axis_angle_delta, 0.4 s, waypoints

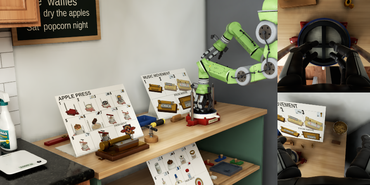R 576 -288 335, 64 -5 -77, -7 -100 0, 126, tips 19 -98 129, 18 99 131, -18 98 131, -18 -99 131. L 501 22 77, 3 -1 -100, -27 -96 0, 27, tips 18 22 146, 18 -21 146, -18 -25 147, -18 25 147. Base. Camera -309 2028 592, 52 -83 -19, -85 -52 -4

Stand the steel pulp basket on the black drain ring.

right position: 0.0 0.0 0.0; thumb: 0.0 0.1 0.1; index: 0.0 0.1 -0.1; middle: 0.0 0.0 0.0; ring: 0.0 0.0 0.0
left position: 0.7 2.2 12.9; rotation: -0.04 -0.94 0.34 6.5; gripper: 2.6; thumb: 0.0 0.0 0.0; index: 0.0 0.0 0.0; middle: 0.0 0.4 -0.1; ring: 0.0 -0.4 -0.1
base: 0.0 0.0 0.0
